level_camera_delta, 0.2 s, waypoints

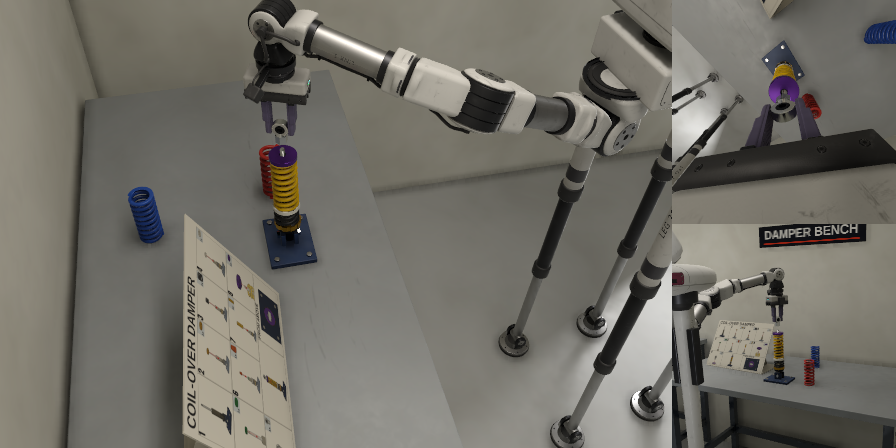R -105 830 1021, 0 100 0, -98 0 17, 32. Base. Camera 1937, 0 73 68, 100 0 0

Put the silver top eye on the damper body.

R500509500500500500469 B500500500
